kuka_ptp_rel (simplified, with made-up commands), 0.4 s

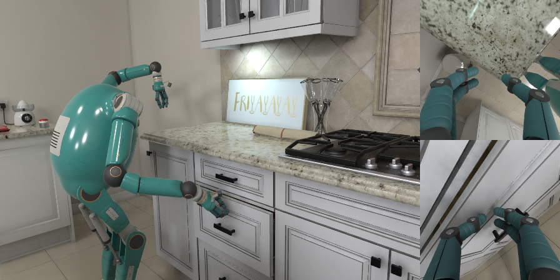R joints -12 25 28 98 -103 35 -95, 339 -525 642, 81 2 -59, -41 -70 -58, 12, tips 0 -15 146, 12 14 147, -12 14 147. L joints 122 80 -73 111 -66 90 -84, 453 198 1067, 7 -13 -99, -82 -58 2, 40, tips 0 29 145, 12 -28 147, -12 -28 146. Torso joints 421. Base. Camera -569 -1666 1242, 58 79 -19, 80 -60 -3

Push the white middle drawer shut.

R: PTP_REL {A1 1.77, A2 0.60, A3 -0.63, A4 -0.74, A5 -1.97, A6 -0.06, A7 2.01}
R: GRIP(14.1)
